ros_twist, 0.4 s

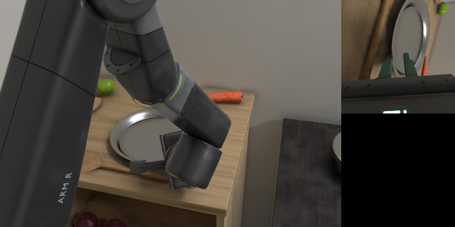R 401 -411 849, 79 -16 -59, 58 -12 81, 22. Camera -189 -140 1400, 75 -36 -55, -46 -89 -5

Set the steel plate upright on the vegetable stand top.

twist: {linear: {x: 0.005, y: 0.000, z: -0.002}, angular: {x: 0.00, y: 0.00, z: 0.00}}
gripper: {position: 0.000}
